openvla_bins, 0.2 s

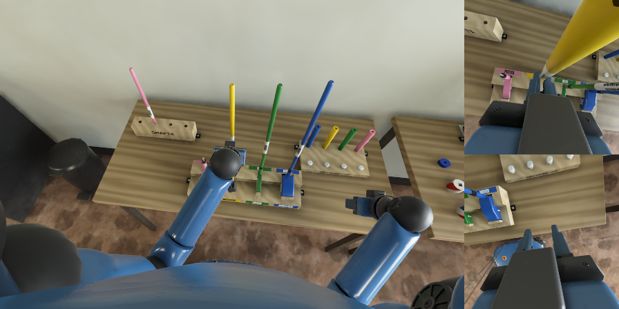R 387 155 707, 4 13 99, 99 10 -6, 41. L 0 -9 782, 7 -14 99, 99 9 -6, 11. Base. Camera 872, 0 -52 -85

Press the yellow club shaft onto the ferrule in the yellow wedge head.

128 128 128 128 128 128 110 127 134 137 125 127 128 0 128 128 128
